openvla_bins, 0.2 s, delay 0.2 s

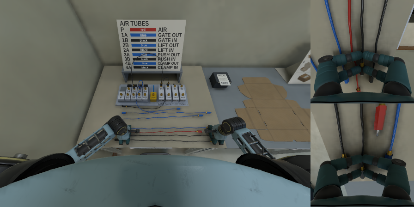R 366 208 669, 4 50 87, 1 -87 50, 0, tips 19 -6 109, 19 7 109, -19 10 109, -19 -9 109. L -182 208 669, -4 49 87, 0 87 -49, 0, tips 19 7 109, 19 -7 109, -19 -10 109, -19 10 109. Base. Head 0 60. Camera 680, 0 -50 -87

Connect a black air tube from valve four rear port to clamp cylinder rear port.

128 121 116 128 126 131 0 128 128 128 128 127 127 128 127 127 128 129 127 128 120 115 128 133 125 0 128 128 128 128 128 128 128 128 128 128 128 128 128 128 128 128 128
